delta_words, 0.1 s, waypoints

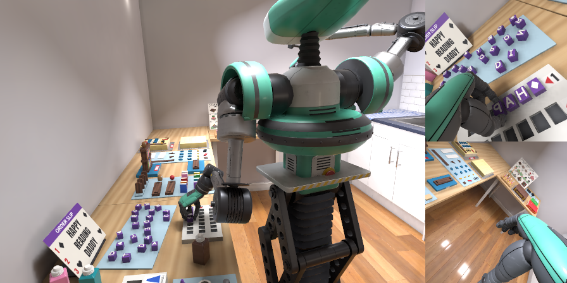R 384 79 1282, 0 100 0, -30 0 95, 96, tips 15 -12 123, 21 106 124, 4 106 125, -13 107 122, -28 104 102. L -124 573 985, -1 100 1, 100 1 6, 9, tips 15 -29 124, 15 -62 125, 6 -45 63, -10 -43 56, -22 -41 51. Base. Camera 606, -1 25 97, 100 5 0

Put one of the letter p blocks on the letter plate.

R left 4 away 2 tipaway 0 L down 6 near 1 tipnear 1 tipright 1 close 9t501494499i501507499m500501500r500500499l501501501 B500500500
